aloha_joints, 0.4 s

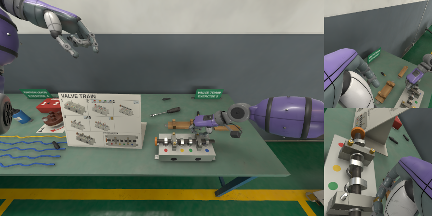R joints 103 61 -118 105 107 -27 -38, 433 -179 108, 2 4 -100, 42 90 4, 0, tips 18 35 106, 19 56 108, 6 45 62, -10 43 56. L joints 90 41 -20 73 102 -111 13, 461 224 488, -41 -49 -77, -77 64 0, 25, tips 15 -19 125, 15 -75 125, 6 -43 74, -10 -40 66. Torso joints 514. Base. Head 0 42. Camera 116 0 576, 74 0 -67, 0 -100 0
[1.575, 0.710, -0.346, 1.268, 1.786, -1.930, 0.225, 0.26, 0.015, -0.019, 0.125, 0.015, -0.075, 0.125, 0.006, -0.043, 0.074, -0.010, -0.040, 0.066, 1.795, 1.060, -2.051, 1.834, 1.875, -0.478, -0.659, 0.00, 0.018, 0.035, 0.106, 0.019, 0.056, 0.108, 0.006, 0.045, 0.062, -0.010, 0.043, 0.056, 0.514, 0.000, 0.000, 0.000, -0.001, 0.739]

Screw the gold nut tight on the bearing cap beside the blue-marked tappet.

[1.574, 0.711, -0.346, 1.270, 1.786, -1.930, 0.226, 0.26, 0.015, -0.019, 0.125, 0.015, -0.075, 0.125, 0.006, -0.043, 0.075, -0.010, -0.040, 0.066, 1.832, 1.096, -2.121, 2.003, 1.043, -0.433, 0.432, 0.00, 0.019, 0.043, 0.102, 0.021, 0.046, 0.103, 0.006, 0.044, 0.063, -0.010, 0.043, 0.056, 0.514, 0.000, 0.000, 0.000, -0.002, 0.738]
